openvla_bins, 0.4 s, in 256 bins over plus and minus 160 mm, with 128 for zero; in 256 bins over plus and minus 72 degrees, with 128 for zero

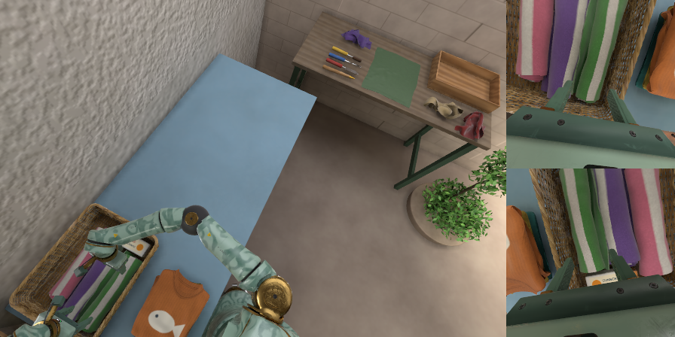R -509 358 899, -22 65 73, -90 -43 11, 64. L -584 494 823, 1 23 97, 90 43 -11, 65. Base. Camera 1148, 12 -42 -90

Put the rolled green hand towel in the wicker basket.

139 99 93 120 122 130 149 129 118 83 140 131 128 156 128 128 128
